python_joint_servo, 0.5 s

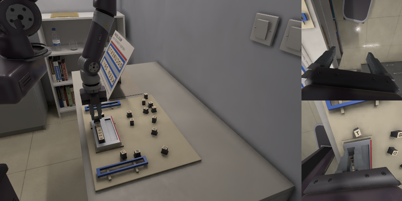R joints 56 44 47 115 0 -26 109, 163 -340 885, 0 1 -100, 27 -96 -1, 17. L joints -35 21 38 96 0 24 35, 350 -17 1031, 0 0 -100, 0 100 0, 94. Torso joints 867. Base. Camera -559 -495 1381, 86 -8 -51, -9 -100 2
right.servo_j([0.977, 0.763, 0.822, 2.006, -0.008, -0.447, 1.897])
right.gripper.move(0.017)
left.servo_j([-0.614, 0.374, 0.667, 1.682, 0.000, 0.420, 0.613])
left.gripper.move(0.094)
torso.move(0.867)
base.move(0.000, 0.000, 0.000)

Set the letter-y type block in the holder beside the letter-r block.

right.servo_j([0.992, 0.772, 0.828, 1.999, -0.009, -0.454, 1.882])
right.gripper.move(0.012)
